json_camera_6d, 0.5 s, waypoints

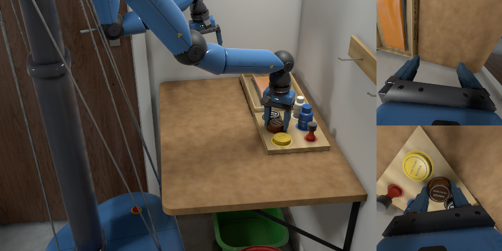R 296 -7 1499, 4 84 54, -90 -21 39, 54. L 73 -291 1717, 21 82 54, -97 22 6, 93. Base. Camera 862, -4 -84 -54
{"right": {"position": [0.296, -0.007, 1.499], "rotation": [-0.443, 0.503, -0.742, -0.896, -0.214, 0.390], "gripper": 0.054}, "left": {"position": [0.073, -0.291, 1.717], "rotation": [0.068, 0.535, -0.842, -0.974, 0.217, 0.060], "gripper": 0.093}, "base": [0.000, 0.000, 0.000]}

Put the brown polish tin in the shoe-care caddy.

{"right": {"position": [0.296, 0.001, 1.505], "rotation": [-0.435, 0.509, -0.743, -0.899, -0.204, 0.387], "gripper": 0.044}, "left": {"position": [0.073, -0.291, 1.717], "rotation": [0.068, 0.535, -0.842, -0.974, 0.217, 0.060], "gripper": 0.093}, "base": [0.000, 0.000, 0.000]}
